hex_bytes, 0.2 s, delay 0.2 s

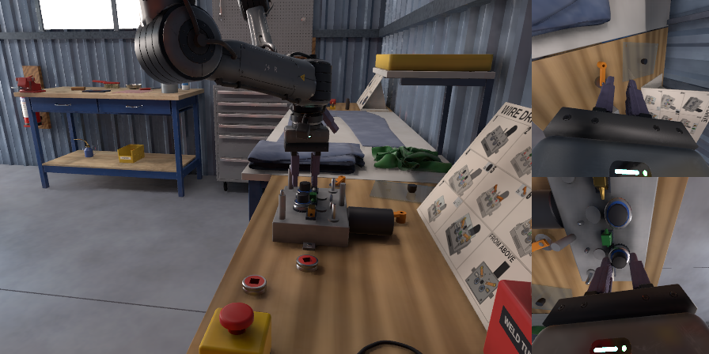R 89 272 807, 0 100 0, -100 0 0, 33. L 179 202 1033, 61 79 -10, 67 -58 -46, 24. Base. Camera 359, 0 31 95, 100 0 0

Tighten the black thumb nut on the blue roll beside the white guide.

8078038097ED7F82DEA64800800800800800800BEE800800800
